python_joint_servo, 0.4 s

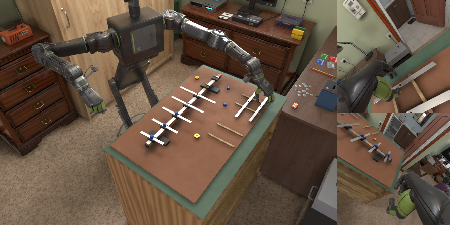R joints 88 107 -85 124 91 -56 3, 350 -420 1013, 0 0 -100, 97 26 0, 15, tips 18 26 107, 17 68 107, 6 43 74, -10 40 66, -21 39 60. L joints 76 31 -70 39 56 -55 29, 714 371 923, 0 0 -100, -95 -30 0, 33, tips 15 -23 124, 24 -71 125, 6 -71 126, -10 -40 66, -22 -39 60. Torso joints 433. Base. Camera 1346 -650 1926, -60 39 -70, 56 83 -3
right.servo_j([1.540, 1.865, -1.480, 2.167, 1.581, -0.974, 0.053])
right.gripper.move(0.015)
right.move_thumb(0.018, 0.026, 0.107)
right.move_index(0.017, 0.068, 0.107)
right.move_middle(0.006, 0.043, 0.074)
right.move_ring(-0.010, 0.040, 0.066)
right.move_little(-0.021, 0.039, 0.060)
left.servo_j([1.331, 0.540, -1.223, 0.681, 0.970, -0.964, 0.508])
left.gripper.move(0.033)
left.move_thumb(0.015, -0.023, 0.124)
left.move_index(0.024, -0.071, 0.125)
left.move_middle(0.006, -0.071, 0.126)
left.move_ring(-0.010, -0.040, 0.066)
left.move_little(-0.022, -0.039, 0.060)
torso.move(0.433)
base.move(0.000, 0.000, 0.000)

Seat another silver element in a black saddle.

right.move_thumb(0.017, 0.025, 0.107)
right.move_ring(-0.010, 0.040, 0.065)
left.servo_j([1.288, 0.517, -1.216, 0.633, 0.961, -0.907, 0.499])
left.gripper.move(0.019)
left.move_thumb(0.015, -0.028, 0.124)
left.move_index(0.024, -0.062, 0.125)
left.move_middle(0.006, -0.062, 0.125)
left.move_little(-0.021, -0.039, 0.060)
